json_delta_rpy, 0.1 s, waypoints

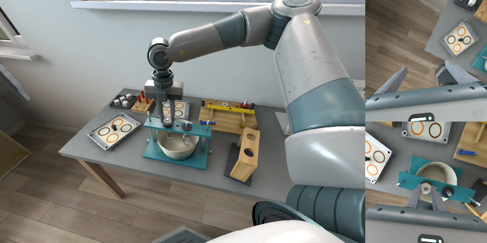R 536 -125 180, 0 0 -100, -47 -88 0, 33. L 679 388 312, 0 0 -100, 0 -100 0, 128. Base. Head -22 44. Camera 132 -30 568, 66 -27 -70, -37 -93 0

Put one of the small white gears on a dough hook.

{"right": {"position": {"x": -0.2, "y": 0.1, "z": -8.5}, "grip": 0.17}, "left": {"position": {"x": 0.0, "y": 0.1, "z": -0.1}, "rotation": {"roll": 0.0, "pitch": -0.1, "yaw": 0.0}}, "base": {"forward": -0.1, "left": 0.0, "turn_left": 0.1}, "head": {"pan": 0.1, "tilt": 0.0}}
